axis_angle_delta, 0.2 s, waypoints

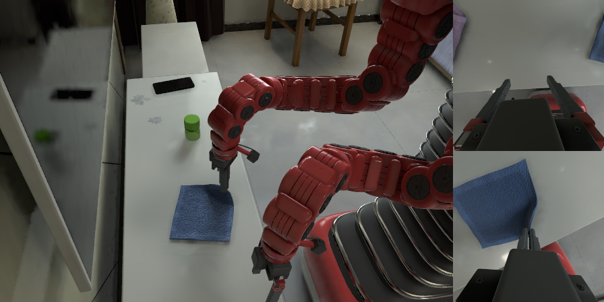R 543 -171 54, 1 0 -100, -61 -79 0, 3. L 521 188 118, 14 1 -99, 3 -100 0, 80. Camera 677 596 914, -13 -72 -68, -99 17 1

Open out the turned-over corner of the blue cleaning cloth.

right position: -1.6 -1.8 -1.8; rotation: -0.06 0.99 0.09 0.4; gripper: 0.1
left position: 0.0 0.0 0.0
